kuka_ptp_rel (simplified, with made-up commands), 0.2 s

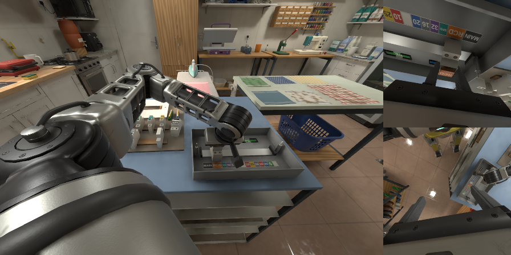R joints 159 17 -106 85 -26 104 -114, 276 -43 443, 0 0 -100, 0 100 0, 110. L joints 90 53 -100 129 60 -100 127, 394 252 70, 32 38 -87, -77 64 -1, 35. Torso joints 452. Base. Head 48 39. Camera 94 63 427, 52 58 -63, 74 -67 0

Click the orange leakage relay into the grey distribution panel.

R: PTP_REL {A1 0.18, A2 0.15, A3 0.07, A4 0.17, A5 0.09, A6 0.03, A7 0.10}
L: PTP_REL {A1 1.12, A2 0.24, A3 1.08, A4 0.69, A5 1.60, A6 -1.18, A7 -0.31}
L: GRIP(23.9)
